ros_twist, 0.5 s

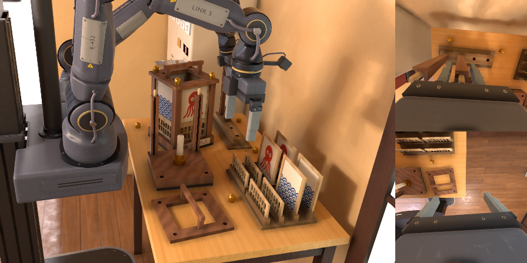R 380 -386 365, 0 0 -100, 0 -100 0, 110. L 666 287 216, 21 -2 -98, -8 -100 0, 44. Base. Camera -10 -1144 756, 32 84 -44, 94 -32 6

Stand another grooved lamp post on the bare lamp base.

right_twist: {linear: {x: 0.000, y: 0.000, z: 0.000}, angular: {x: 0.00, y: 0.00, z: 0.00}}
right_gripper: {position: 0.110}
left_twist: {linear: {x: 0.000, y: 0.000, z: 0.000}, angular: {x: 0.02, y: -0.01, z: 0.00}}
left_gripper: {position: 0.000}
cmd_vel: {linear: {x: 0.000, y: 0.000}, angular: {z: 0.000}}
